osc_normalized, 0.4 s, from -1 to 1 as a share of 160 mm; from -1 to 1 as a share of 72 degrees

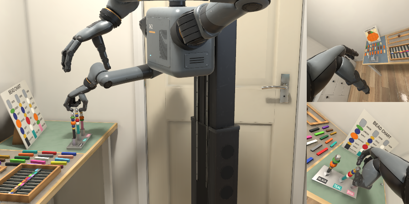R 364 -450 152, 6 -3 -100, 86 -51 6, 11, tips 17 27 108, 26 65 109, 6 44 75, -13 40 66. L 464 274 471, 6 -1 -100, -100 0 -6, 96, tips 17 13 122, 29 -106 123, 6 -107 125, -18 -107 121. Base. Camera 722 1416 639, -36 -90 -23, -93 38 -2

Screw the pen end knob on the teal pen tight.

[0.011, 0.010, 0.004, 0.003, 0.003, 0.433, 0.78, 0.000, 0.000, 0.000, 0.000, 0.000, 0.000, 0.000, 0.000, 0.000, 0.000, 0.000, 0.000, -0.002, -0.002, 0.000, 0.000, 0.000, 0.000, -1.00, 0.000, 0.000, 0.000, 0.000, 0.000, 0.000, 0.000, 0.000, 0.000, 0.000, 0.000, 0.000, 0.000, 0.000, 0.000]
